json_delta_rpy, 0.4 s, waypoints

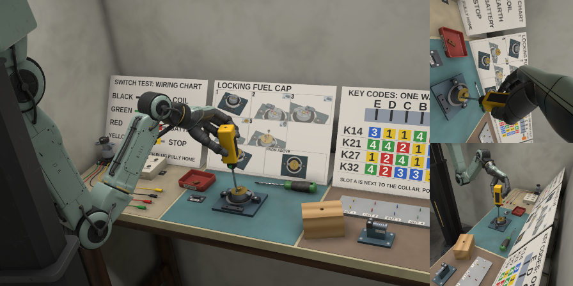R 473 -336 205, -5 -64 -77, 100 -7 -1, 36, tips 21 28 149, 28 83 150, 4 83 150, -17 82 146. Camera -899 -640 949, 86 21 -46, 15 -98 -16

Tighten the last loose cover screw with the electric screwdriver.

{"arm": {"position": {"x": -0.2, "y": 0.1, "z": 2.0}, "rotation": {"roll": -0.2, "pitch": -0.7, "yaw": 5.1}, "grip": 0.18, "thumb": {"thumb_x": 6.9, "thumb_y": 36.0, "thumb_z": -12.0}, "index": {"index_x": -0.9, "index_y": -18.4, "index_z": -5.1}, "middle": {"middle_x": -0.1, "middle_y": -6.5, "middle_z": -1.6}, "ring": {"ring_x": 0.7, "ring_y": -6.9, "ring_z": -2.0}}}
